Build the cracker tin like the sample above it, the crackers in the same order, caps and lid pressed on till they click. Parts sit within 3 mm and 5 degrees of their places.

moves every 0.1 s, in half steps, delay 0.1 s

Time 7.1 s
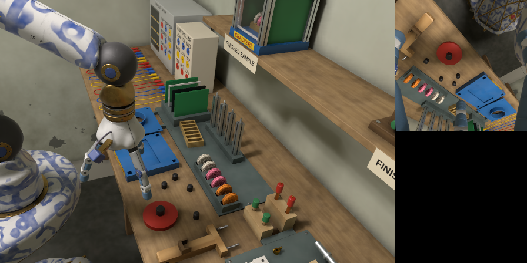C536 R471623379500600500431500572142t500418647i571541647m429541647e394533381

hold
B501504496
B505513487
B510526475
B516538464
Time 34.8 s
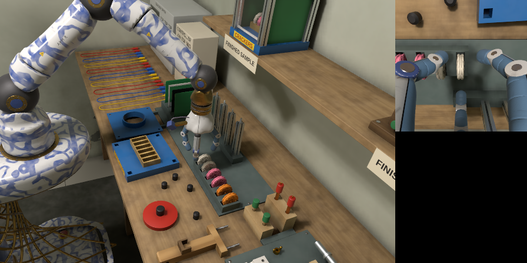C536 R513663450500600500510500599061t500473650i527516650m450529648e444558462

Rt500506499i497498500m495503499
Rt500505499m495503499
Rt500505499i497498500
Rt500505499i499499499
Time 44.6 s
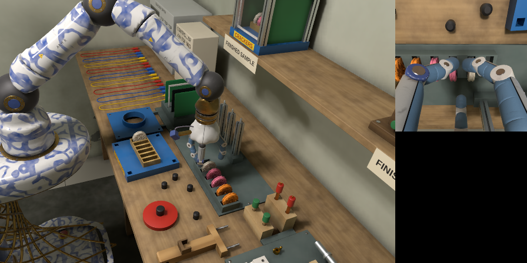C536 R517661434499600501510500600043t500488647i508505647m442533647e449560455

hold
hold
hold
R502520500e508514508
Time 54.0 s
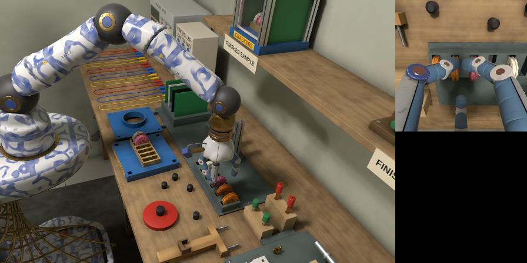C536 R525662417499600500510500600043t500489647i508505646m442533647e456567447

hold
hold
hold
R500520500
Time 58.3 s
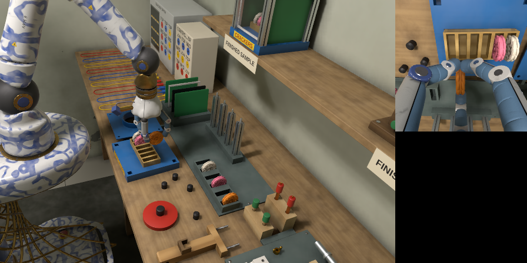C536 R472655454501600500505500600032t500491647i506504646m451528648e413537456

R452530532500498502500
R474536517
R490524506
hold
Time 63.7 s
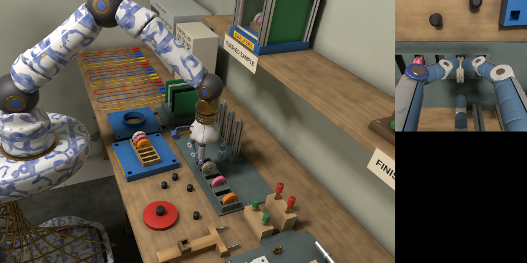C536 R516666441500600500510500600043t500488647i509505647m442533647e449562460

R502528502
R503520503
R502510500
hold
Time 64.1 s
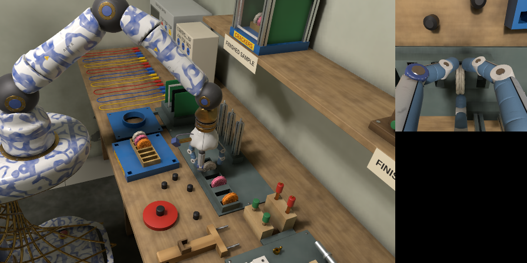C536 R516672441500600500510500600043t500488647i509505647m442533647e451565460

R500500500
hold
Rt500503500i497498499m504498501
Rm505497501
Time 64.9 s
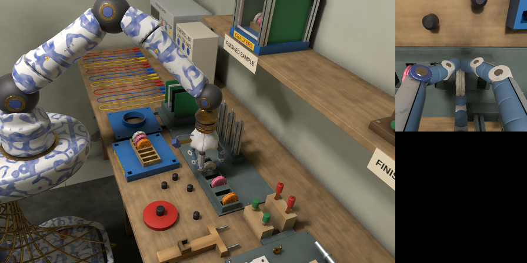C536 R517673441500600500510500600035t500491647i506504646m448530648e452565460

Rm505497500
Rm505498500
Rm505498500
Rt500502499i498499499m505498500
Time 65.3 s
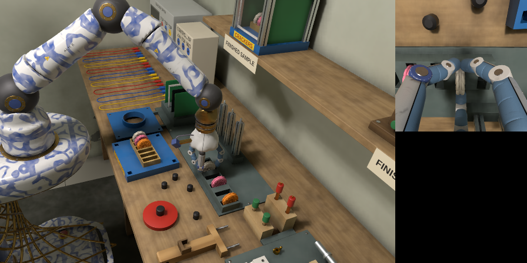C536 R517673441500600500510500600033t500491647i507503646m451528648e452565460

Rt500503498i496499498
Rt500504498i495499498
Rt500504498i495499497
R500496500
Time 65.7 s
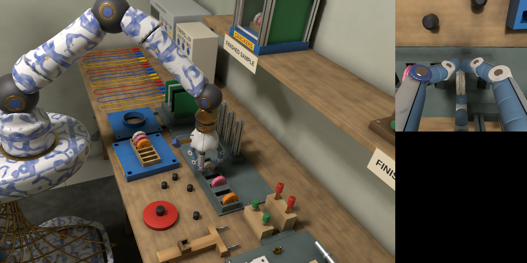C536 R517673441500600500510500600032t500492647i506504646m452529648e452565460

R500480500t500502499
R500464500
R494450501
R485444503
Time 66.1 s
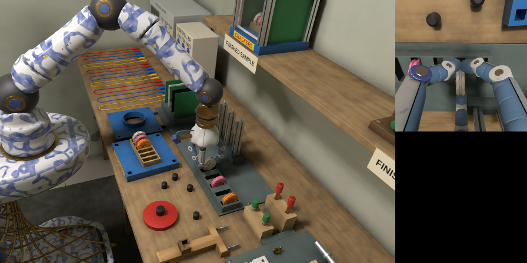C536 R516667441500600500510500600032t500492646i506504645m451529648e450563460

R461450510
R439460515500498500500
R421472521500496500500e434450510
R408486525
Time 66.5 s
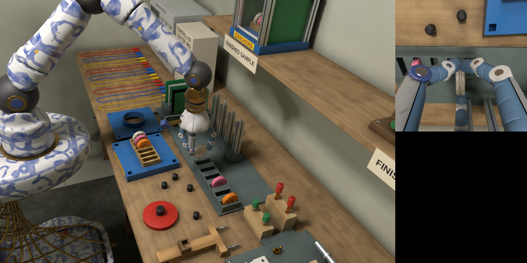C536 R506657444501600500509500600032t500492646i506504645m451529648e440553460

R404492526500498502500
R405494524500496502500
R404494526
R406496526500498502500
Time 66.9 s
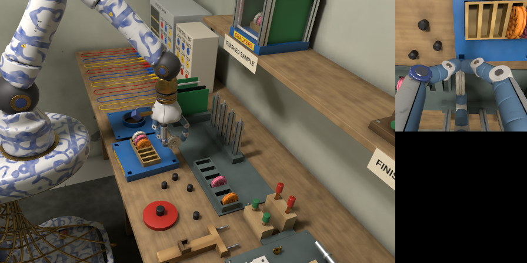C536 R486655450501600500506500600032t500492646i506504645m451529648e424543460

R411506523500496502500
R422518519
R447530515
R472534508
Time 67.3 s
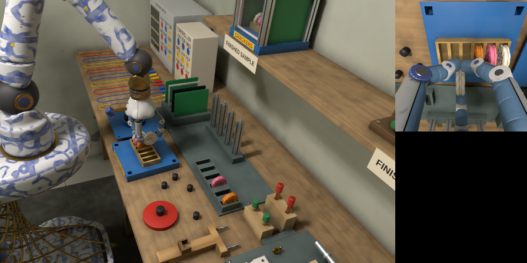C536 R467658455501600500505500600032t500492646i506504645m451529648e410537455

R489524502
hold
hold
hold
R500506500500498500500
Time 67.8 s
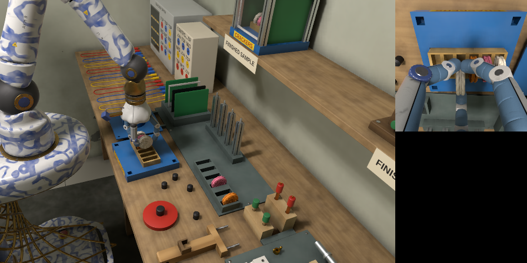C536 R465662455500600500505500600032t500492646i506504645m451529648e412537456

R500512500500496498500
R500516500
R500516500
R500516500
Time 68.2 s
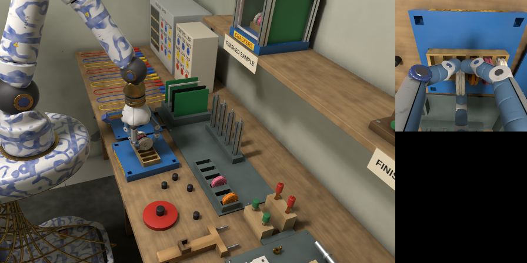C536 R465664455501600500503500600032t500492646i506504645m451529648e413538457

R500516500
R500518500
R500516500
R500510500
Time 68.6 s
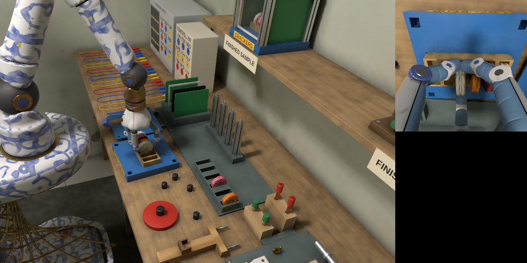C536 R465668455501600500503500600032t500492646i506504645m451529648e417539459

hold
hold
hold
Rt500497500i502501500m495503499
hold
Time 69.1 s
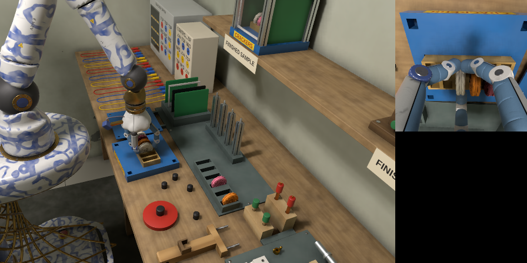C536 R465669455501600500503500600032t500492646i506504645m451529648e418540459

Rm495503499
Rm496502499
Ri501500501m496502500
Rm496502500
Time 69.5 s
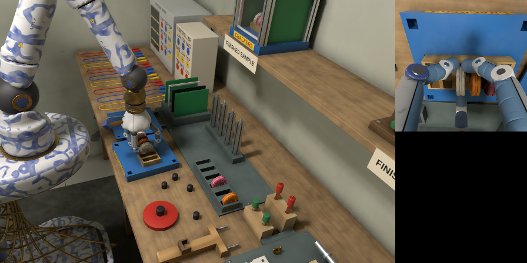C536 R465669455501600500503500600039t500489646i508505645m446532647e418540459

hold
hold
Rm499500499
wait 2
R498482500e484494500
R496464499
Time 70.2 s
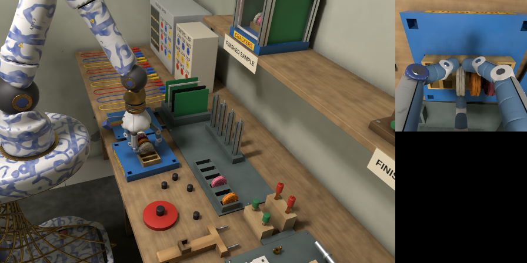C536 R465669455501600500503500600042t500489646i508505646m442533646e418540459

R500454498
R508452493
R525462481
R544478467
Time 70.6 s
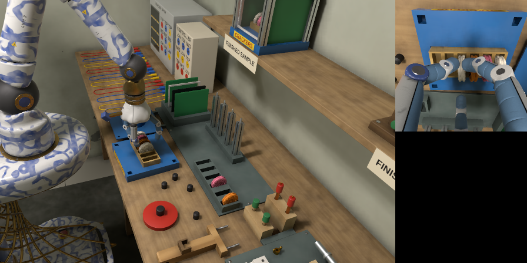C536 R465660454501600500503500600043t500489646i508505646m442533646e410537455

R567494456500502502500
R580502446
R585504441500504500500
R585504439
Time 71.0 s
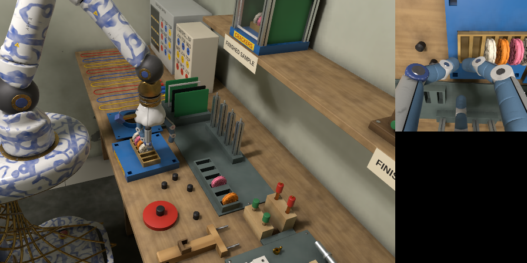C536 R479657445500600500504500600043t500489646i508505646m442533646e420540456

R585504439500502498500e572538498
R587504440500502498500
R587504441498504498500
R585504439
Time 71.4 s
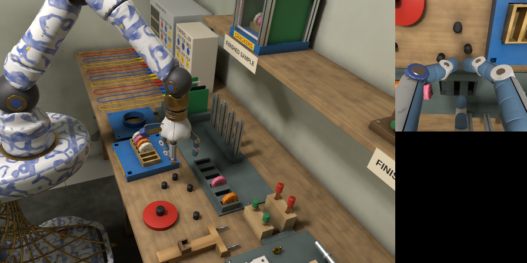C536 R498658432500600501506499600043t500489646i508505646m442533646e436549455

R587504440500502500500
R587506440500502500500
R582506443498504498500
R575506449e553564467
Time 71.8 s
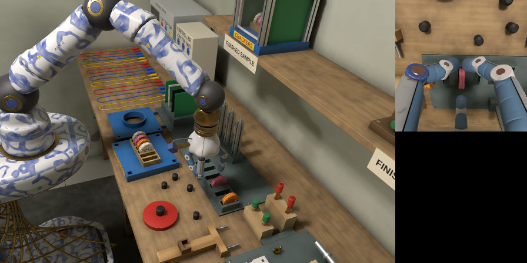C536 R517659418499600501508500600043t500489646i508505646m442533646e451561448

R560514460
R541522474500502498500
R520514486
hold
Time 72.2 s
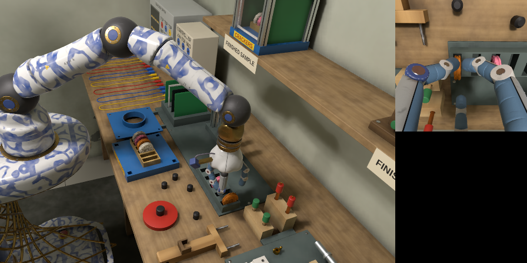C536 R530662409499600501510500600043t500489646i508505646m442533646e461574441

hold
hold
R500520500
R500540500
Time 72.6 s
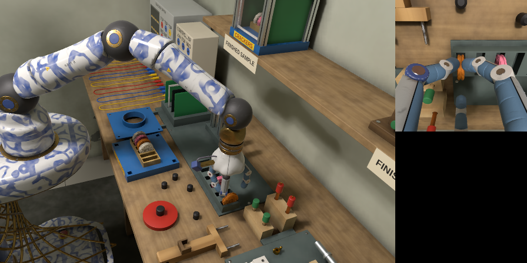C536 R531663408500600501510499599043t500489646i508505646m442533646e461575441

R502542500
R502534502
R502520502
hold
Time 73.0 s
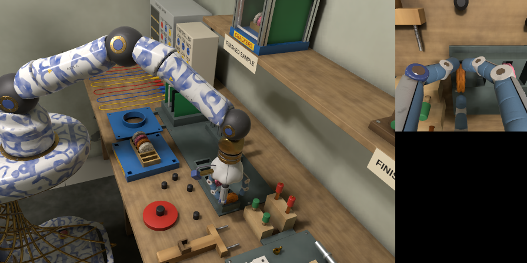C536 R531671408500600501510499599043t500489646i508505646m442533646e463578440

hold
hold
Rt500503500i497498499m505497501
hold
Rm505497501
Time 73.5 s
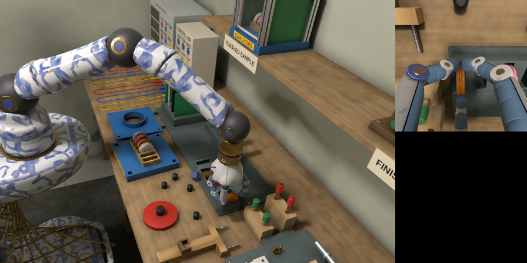C536 R531672408500600500510500599039t500490647i507504646m444532647e463579440

Rm505497501
Rm505497501
Rm505497501
Rm505497500
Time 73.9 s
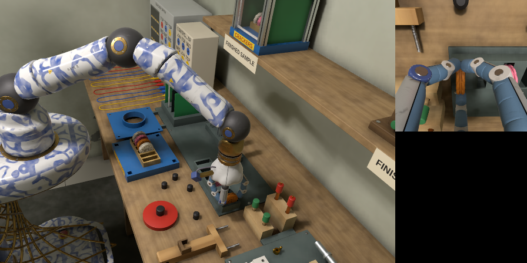C536 R531672408500600500510500599033t500491647i506504646m450529648e463579440

Rm505497500
Rm505497500
Ri498499499m505497500
Rt500502500i497499499
Rt500503499i496499498
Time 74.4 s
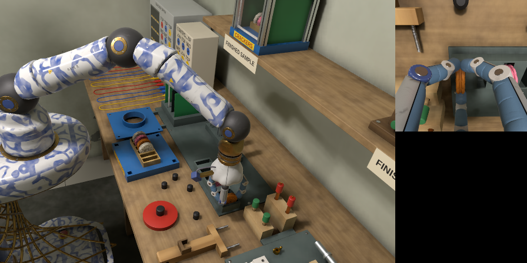C536 R531672408500600500510500599032t500491647i507503646m452527648e463579440

R500496500t500504499
R500480500i495499498
R498460500
R490444506
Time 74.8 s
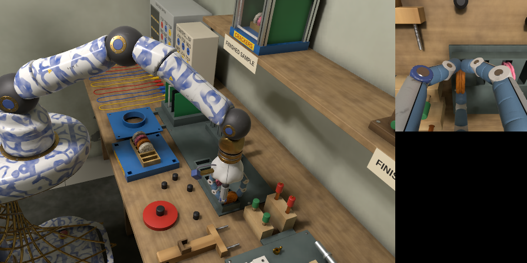C536 R531669408500600500510500599031t500492647i506504646m452528648e463578440

R478438516
R454450531t500500499e460442534
R431466544500498500500
R416482555
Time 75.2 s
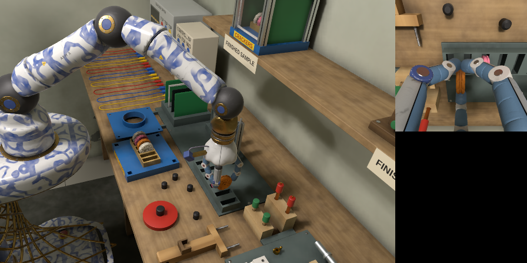C536 R524658413501600500510499600031t500491647i506504646m452527648e457568444

R407490559500498502500
R406494561500496502500t500501500
R406496561
R406496561500498502500e427452525
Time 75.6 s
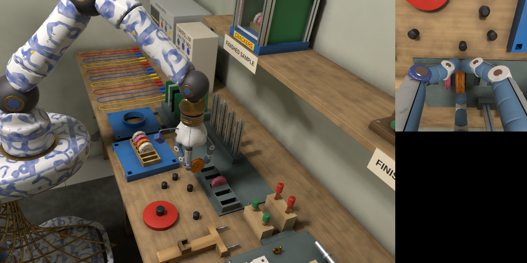C536 R504656427501600500508500600031t500491647i506503646m452527648e441552452

R406494561500498502500e426456520
R406494561500496502500e422458509
R407496559
R411506558502498502500
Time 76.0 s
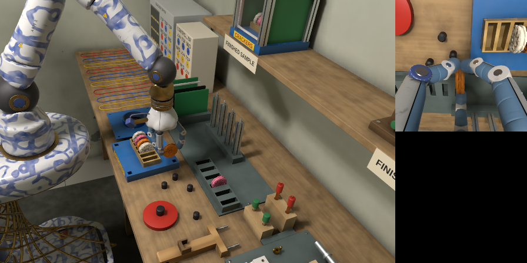C536 R484654440501600500505500600031t500491647i506503646m452527648e424542456

R418516554502498502500
R443530536
R469538518
R488526508500500502500
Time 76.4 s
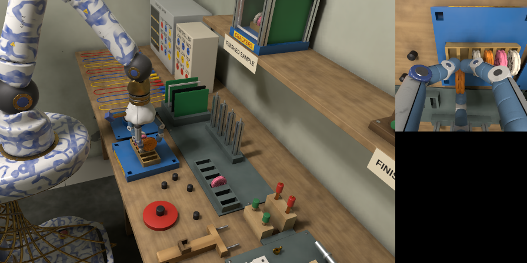C536 R468659450501600500504500600031t500491647i506503646m452527648e413537455

R497508503
hold
hold
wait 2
R498506500498500498500
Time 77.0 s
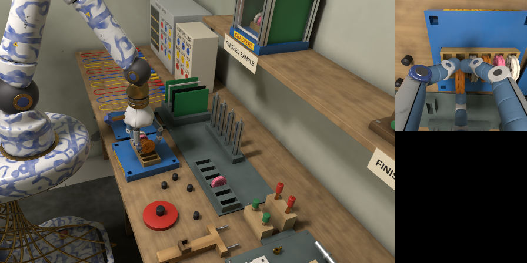C536 R468662450500600500504500600031t500491647i506503646m452527648e414538456

R498512502497500495500
R498514502
R500514500
R500516500
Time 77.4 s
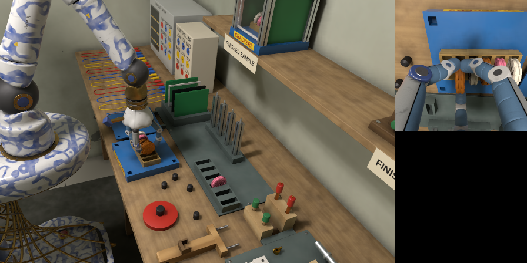C536 R467664451502600499504501600031t500491647i506503646m452527648e415538457

R500518500
R500518500
R500518500
R500510500
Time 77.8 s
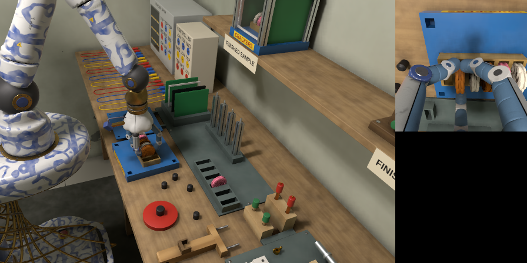C536 R467668451502600499504501600031t500491647i506503646m452527648e418540459

hold
hold
hold
Rt500498500i502501500m495503500
hold
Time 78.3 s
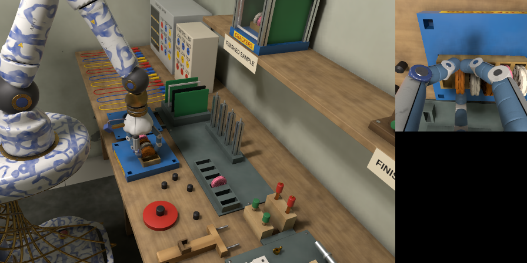C536 R467669451502600499504501600031t500491647i506503646m452528648e419540459

Rm495503499
Rt500499499m495503499
R500500500m495503499
Ri501501501
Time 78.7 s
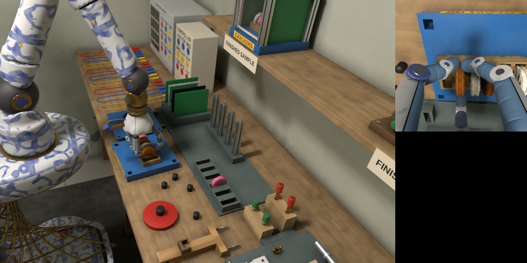C536 R467669451502600499504501600039t500489647i507504646m446531647e419540459

Rm497502500
Rm498501500
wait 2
R498482500
R498462498
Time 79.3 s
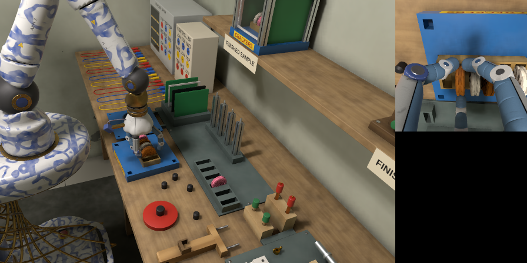C536 R467669451502600499504501600043t500488646i508505647m442533647e419540459

R501450496
R511450494
R534464485
R559482474500502502500e533514516
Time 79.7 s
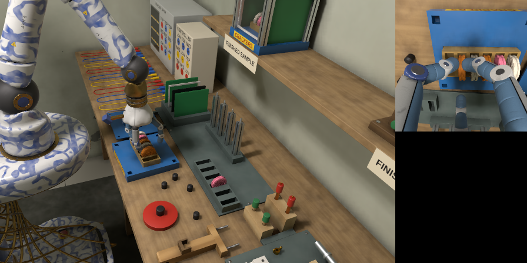C536 R468659450502600499504501600043t500488646i508505647m442533647e412537455

R582498465500504502500e562528524
R595504458e578538519
R600506455502502500500e582542508
R600506455502504500500e582546500
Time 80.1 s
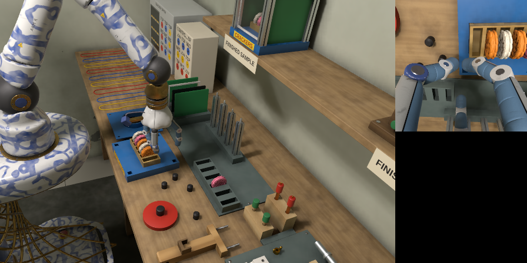C536 R485657442501600499506501600043t500488646i508505647m442533647e424542458

R601506453e579550493
R600506455500504498500
R598508456
R593510459500502498500
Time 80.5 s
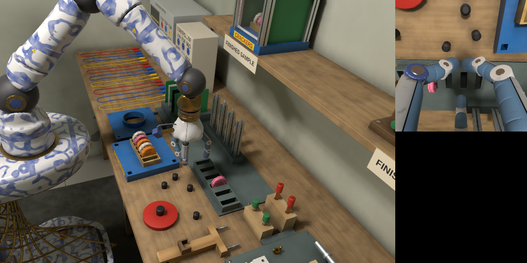C536 R507659432500600500509500600043t500488646i508505647m442533647e442554457

R571516469500502498500
R548522480500502498500
R523514491
R507504497
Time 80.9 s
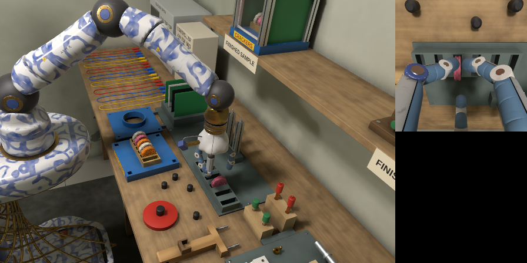C536 R522662425499600500510500599043t500488646i508505647m442533647e454565452

R500500498
hold
R500500500
hold
R500498500
R500498500
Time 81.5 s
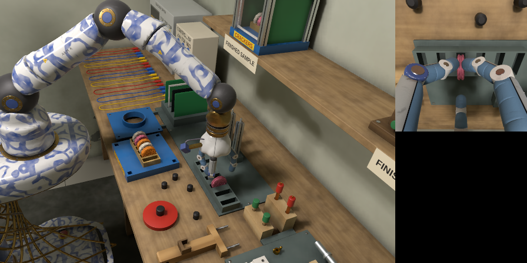C536 R523663425500600500510500599043t500488646i508505647m442533647e455566451

R500498500
hold
hold
R500514500
R500528500
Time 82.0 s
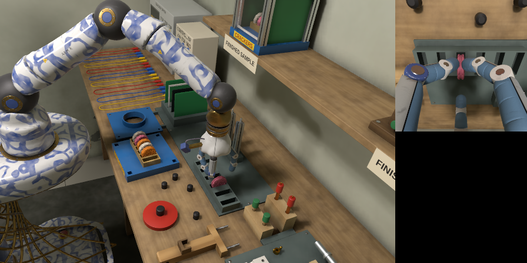C536 R524663425500600500510500599043t500488646i508505647m442533647e455566451

R500532500
R500532500
R502530502
R503522503
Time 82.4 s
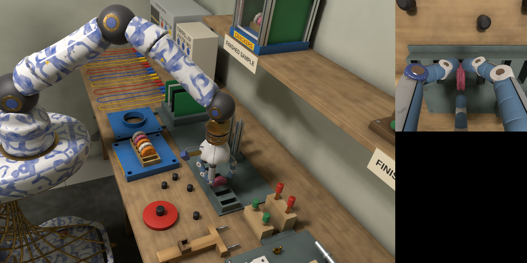C536 R524670425500600500510500599043t500488646i508505647m442533647e457569451

R503510503
hold
R500500500
hold
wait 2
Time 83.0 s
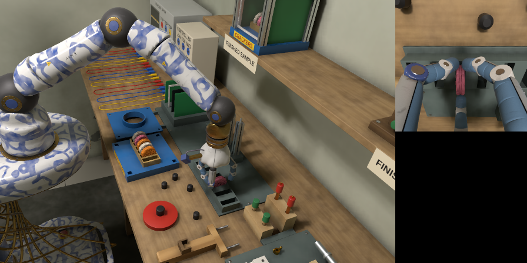C536 R524672425500600500510500599043t500488646i508505647m442533647e458570451

Rt500503500i497498499m505497501
hold
Rm505497501
Rt500502500m505497500
Rm505497500
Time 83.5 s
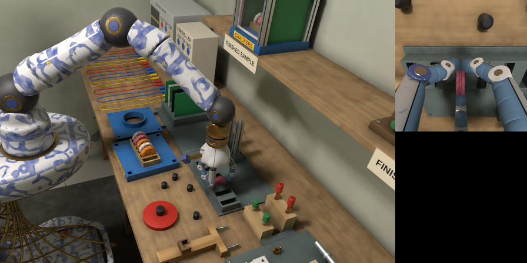C536 R524672425500600500510500599036t500491646i506504646m447530648e458570451

Rt500501500m505497500
Rm505497500
Rm505497500
hold
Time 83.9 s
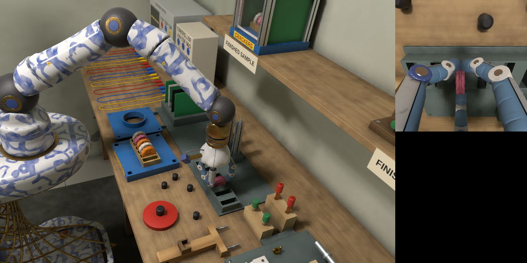C536 R524672425500600500510500599033t500491647i506504646m451528648e458570451

hold
R500480500t500502499i498499498e494496507
R498460500t500503499
R491446502t500504499i497499498
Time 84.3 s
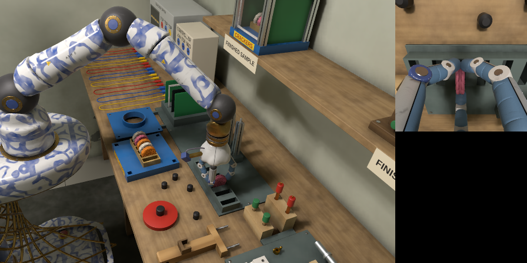C536 R524669425500600500510500599032t500491647i506504646m451528648e457570452

R482440506
R457450517500498500500i498499499
R433462526
R415476530500498502500
